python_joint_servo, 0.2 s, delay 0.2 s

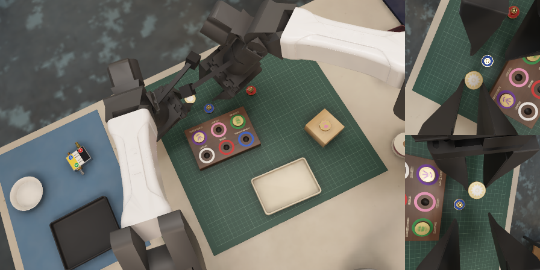R joints 30 42 58 57 86 109, 514 22 98, 30 25 -92, 93 15 34, 44. L joints 16 36 71 56 74 112, 526 75 88, 19 -34 -92, -98 -9 -17, 24. Camera 176 161 853, 32 -9 -94, -55 -83 -11
right.servo_j([0.521, 0.735, 1.011, 1.002, 1.500, 1.908])
right.gripper.move(0.044)
left.servo_j([0.283, 0.636, 1.237, 0.973, 1.290, 1.957])
left.gripper.move(0.024)

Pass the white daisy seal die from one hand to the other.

right.servo_j([0.535, 0.777, 0.946, 1.029, 1.509, 1.919])
left.servo_j([0.305, 0.639, 1.221, 0.972, 1.306, 1.974])
left.gripper.move(0.023)
